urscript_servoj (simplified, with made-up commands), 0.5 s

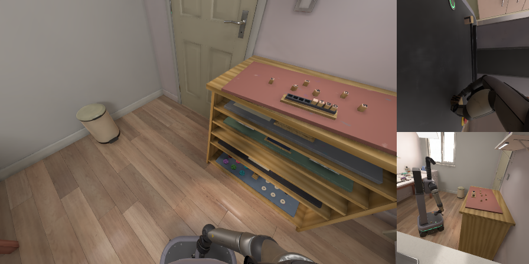R joints 14 16 94 54 90 54 4, 111 31 261, -4 57 -82, -100 -7 0, 6, tips 13 26 105, 13 52 106, 5 37 63, -8 33 55. Torso joints 545. Base. Head 0 48. Camera 129 -1 1216, 67 0 -74, 0 -100 0
servoj([0.2417, 0.2814, 1.6476, 0.9442, 1.5649, 0.9418, 0.0687])
rq_move(236)
set_thumb([0.013, 0.026, 0.105])
set_index([0.013, 0.052, 0.106])
set_middle([0.005, 0.037, 0.063])
set_ring([-0.008, 0.033, 0.055])
set_torso([0.545])
set_base([0.000, 0.000, 0.0000])
set_head([-0.0004, 0.8366])

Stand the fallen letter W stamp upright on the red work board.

rq_move(255)
set_thumb([0.014, 0.036, 0.102])
set_index([0.015, 0.041, 0.102])
set_middle([0.005, 0.037, 0.058])
set_ring([-0.008, 0.034, 0.050])
